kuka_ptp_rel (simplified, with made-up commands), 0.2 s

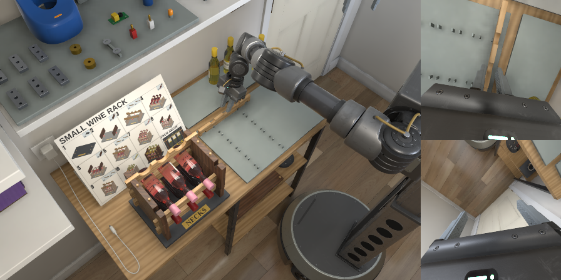R joints 141 54 -141 119 -71 21 -172, 431 -421 291, 0 0 -100, 68 74 0, 110. L joints 92 -2 -130 54 -69 15 49, 638 169 80, 5 25 -97, 98 -17 0, 22. Torso joints 875. Base. Camera 135 903 1216, 34 -42 -84, -78 -62 0

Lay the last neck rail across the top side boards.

R: PTP_REL {A1 -0.01, A2 0.02, A3 -0.02, A4 -0.05, A5 0.00, A6 0.00, A7 -0.06}
L: PTP_REL {A1 -1.18, A2 -0.38, A3 -0.49, A4 -1.43, A5 0.61, A6 -0.10, A7 -0.47}
